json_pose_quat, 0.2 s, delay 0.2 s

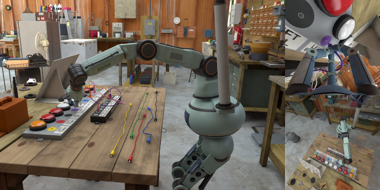R 675 159 66, 31 -59 -75, 35 -66 67, 1, tips 0 -4 142, 10 2 144, -10 2 144. Base. Camera 200 1369 464, 9 -96 -27, -100 -9 1
{"arm": {"position": [0.675, 0.159, 0.066], "rotation": [0.347, 0.906, 0.226, 0.085], "gripper": 0.001, "thumb": [0.000, -0.004, 0.142], "index": [0.010, 0.002, 0.144], "middle": [-0.010, 0.002, 0.144]}, "base": [0.000, 0.000, 0.000]}

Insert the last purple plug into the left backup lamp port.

{"arm": {"position": [0.674, 0.165, 0.061], "rotation": [0.350, 0.905, 0.226, 0.086], "gripper": 0.026, "thumb": [0.000, 0.014, 0.128], "index": [-0.022, -0.012, 0.118], "middle": [0.021, -0.013, 0.118]}}
